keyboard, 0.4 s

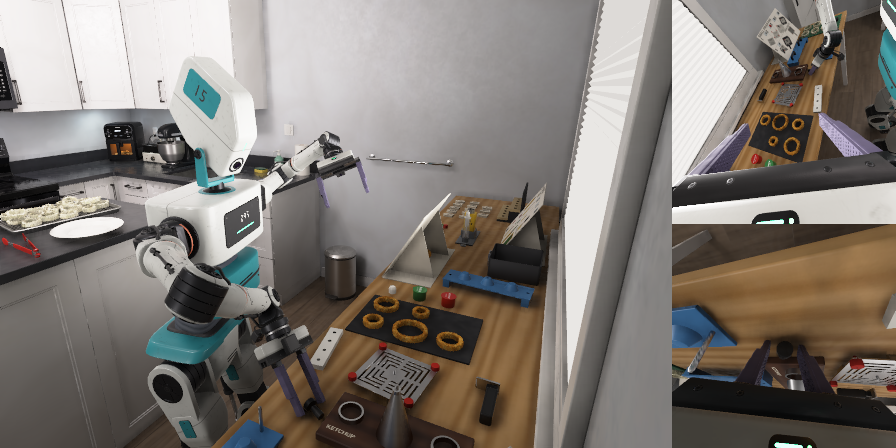R -64 688 756, 44 77 -47, 73 0 68, 50. L 33 338 1304, 22 59 -78, -93 37 1, 128. Base. Camera 1566, 0 32 95, 100 0 0

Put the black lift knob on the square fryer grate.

R> x50
